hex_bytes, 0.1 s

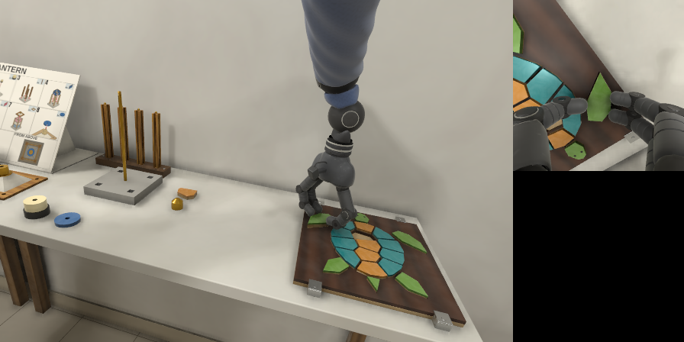R 210 382 634, 0 100 0, -58 0 82, 33, tips 0 -28 158, 15 27 160, -15 27 160. Base. Camera 409, 5 39 92, 99 -11 0

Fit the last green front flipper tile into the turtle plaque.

800800800800800800E258007E780980080080080080C7FE800800800
